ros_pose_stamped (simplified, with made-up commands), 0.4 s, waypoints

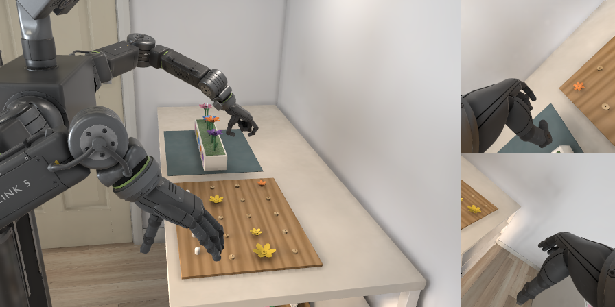R 360 -440 286, 0 0 -100, 100 0 0, 81, tips 13 -10 103, 18 89 104, 3 90 105, -11 90 102, -24 88 86. L 537 321 137, -1 1 -100, -100 -4 0, 26, tips 13 -12 91, 13 -66 92, 5 -36 62, -8 -34 56, -18 -33 50. Base. Camera 376 -924 661, 9 90 -42, 100 -8 4
right_pose: {position: {x: 0.3601, y: -0.4398, z: 0.2864}, orientation: {x: -0.707, y: -0.707, z: 0.001, w: 0.001}}
right_gripper: {position: 0.0806}
right_thumb: {thumb_x: 0.0125, thumb_y: -0.0103, thumb_z: 0.1033}
right_index: {index_x: 0.0178, index_y: 0.0890, index_z: 0.1043}
right_middle: {middle_x: 0.0033, middle_y: 0.0896, middle_z: 0.1053}
right_ring: {ring_x: -0.0106, ring_y: 0.0899, ring_z: 0.1022}
right_little: {little_x: -0.0237, little_y: 0.0878, little_z: 0.0858}
left_pose: {position: {x: 0.5373, y: 0.3210, z: 0.1368}, orientation: {x: -0.722, y: 0.691, z: 0.004, w: 0.001}}
left_gripper: {position: 0.0261}
left_thumb: {thumb_x: 0.0130, thumb_y: -0.0125, thumb_z: 0.0906}
left_index: {index_x: 0.0131, index_y: -0.0660, index_z: 0.0916}
left_middle: {middle_x: 0.0053, middle_y: -0.0364, middle_z: 0.0622}
left_ring: {ring_x: -0.0080, ring_y: -0.0339, ring_z: 0.0558}
left_little: {little_x: -0.0178, little_y: -0.0327, little_z: 0.0499}
base: {forward: 0.0000, left: 0.0000, turn_left: 0.000}

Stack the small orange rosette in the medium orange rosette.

right_pose: {position: {x: 0.3603, y: -0.4403, z: 0.2860}, orientation: {x: -0.707, y: -0.707, z: 0.000, w: 0.001}}
left_pose: {position: {x: 0.5988, y: 0.2254, z: 0.0467}, orientation: {x: -0.707, y: 0.707, z: 0.003, w: 0.000}}
left_gripper: {position: 0.0258}
left_thumb: {thumb_x: 0.0129, thumb_y: -0.0125, thumb_z: 0.0906}
left_index: {index_x: 0.0132, index_y: -0.0662, index_z: 0.0917}
left_middle: {middle_x: 0.0054, middle_y: -0.0366, middle_z: 0.0620}
left_little: {little_x: -0.0174, little_y: -0.0325, little_z: 0.0495}
